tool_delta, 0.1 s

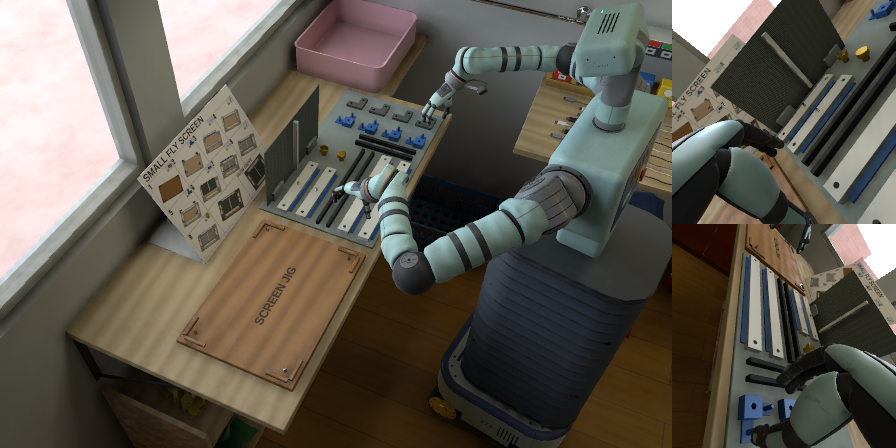R 305 1265 1547, -3 100 6, -89 0 -46, 46, tips 13 10 104, 18 69 106, 3 69 105. L 44 1256 1171, -8 99 6, 81 10 -57, 81, tips 13 10 103, 18 -89 104, 3 -90 105. Base. Camera 1384, 0 75 66, 100 0 0

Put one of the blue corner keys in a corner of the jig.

R496510512498499481501t500500500i500500500m500500500 L500500500
